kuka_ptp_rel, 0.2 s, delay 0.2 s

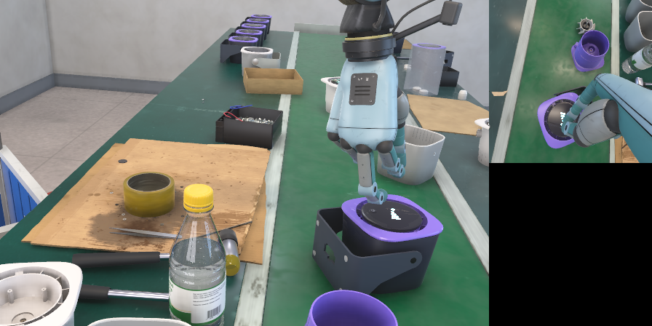R joints -54 8 27 70 -8 66 129, 678 577 182, -3 62 -79, 36 -73 -59, 14, tips 18 50 146, 20 61 149, 5 104 149, -12 51 67, -26 50 61. Camera 1038 7 448, -71 58 -40, 62 79 5

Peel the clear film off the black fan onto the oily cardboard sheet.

GRIP(0.4)
